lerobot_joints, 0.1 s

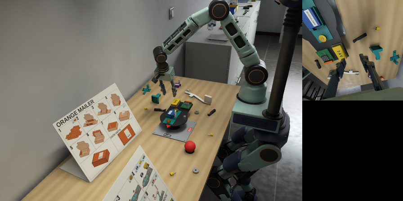R joints -10 29 7 105 -25 57 -55, 480 33 129, -4 -33 -94, 100 -5 -3, 54. Torso joints 287. Base. Camera -34 1288 865, 39 -77 -50, -90 -43 -4
{"j1.pos": -9.9, "j2.pos": 28.8, "j3.pos": 6.7, "j4.pos": 105.4, "j5.pos": -25.3, "j6.pos": 56.5, "j7.pos": -55.4, "grip.pos": 39, "t1.pos": 287.4, "forward.pos": 0.0, "left.pos": 0.0, "turn_left.pos": 0.0}

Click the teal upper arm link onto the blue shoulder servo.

{"j1.pos": -16.4, "j2.pos": 40.3, "j3.pos": 2.3, "j4.pos": 90.7, "j5.pos": -32.1, "j6.pos": 66.0, "j7.pos": -50.7, "grip.pos": 49, "t1.pos": 287.4, "forward.pos": 0.0, "left.pos": 0.0, "turn_left.pos": 0.0}
